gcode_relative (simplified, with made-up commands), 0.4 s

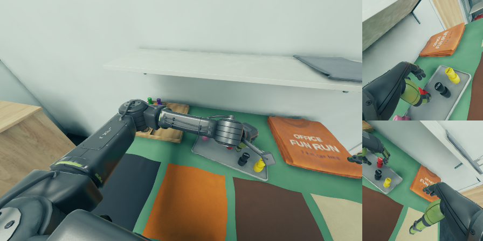R 343 -360 224, 0 0 -100, 100 0 0, 96, tips 15 -12 123, 21 106 124, 4 106 125, -13 107 122, -28 104 102. L 460 -123 113, 21 -14 -97, -80 55 -25, 46, tips 15 -16 124, 24 -77 126, 7 -77 125, -10 -40 66, -21 -39 59. Base. Head 18 42. Camera 100 24 511, 71 23 -67, 31 -95 0

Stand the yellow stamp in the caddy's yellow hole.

T2 G91 G1 X-18.1 Y-64.4 Z1.3 A0.3 B0.7 C-5.7 S46.0
